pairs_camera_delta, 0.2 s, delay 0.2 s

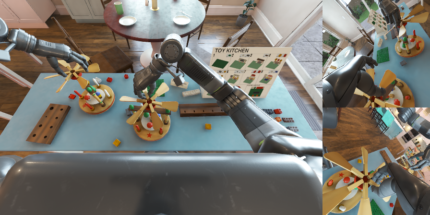R -67 -56 508, -5 41 91, -93 32 -20, 10, tips 15 32 124, 24 58 125, 6 58 126, -10 43 56, -22 42 51. L -378 -159 504, 0 46 89, -90 38 -20, 74, tips 15 -2 125, 24 -92 126, 6 -92 126, -10 -40 66, -21 -39 60. Base. Head 0 62. Camera 705, 0 -47 -88

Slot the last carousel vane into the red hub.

R: position x=-1 y=-7 z=-9 rotation rx=-0.1 ry=-0.1 rz=-0.3 grip=+4 thumb thumb_x=+0 thumb_y=-1 thumb_z=+0 index index_x=+0 index_y=+2 index_z=+0 middle middle_x=+0 middle_y=+3 middle_z=-1 ring ring_x=+0 ring_y=-1 ring_z=+2 little little_x=+0 little_y=-1 little_z=+1 | L: position x=+0 y=+0 z=+0 grip=+1 thumb thumb_x=+0 thumb_y=+1 thumb_z=+0 index index_x=+0 index_y=+0 index_z=+0 middle middle_x=+0 middle_y=+0 middle_z=+0 ring ring_x=+0 ring_y=+0 ring_z=+0 little little_x=+0 little_y=+0 little_z=+0 | base forward=+0 left=+0 turn_left=+0.0
